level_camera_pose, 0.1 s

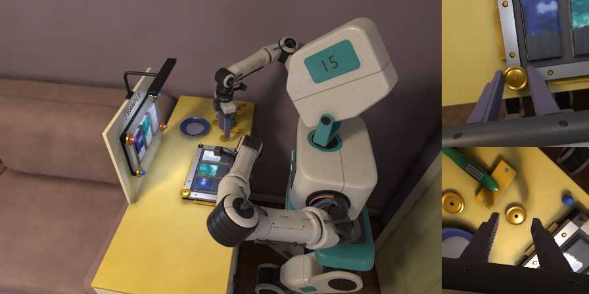R 12 834 971, -1 100 0, 34 0 -94, 53. L 20 844 625, -24 97 4, 16 0 99, 38. Base. Camera 884, 0 69 72, 100 0 0
R503709493499600500534500406053 L505711406476597504516500599038 B500500500

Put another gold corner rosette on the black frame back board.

L505711406476597504516500599056
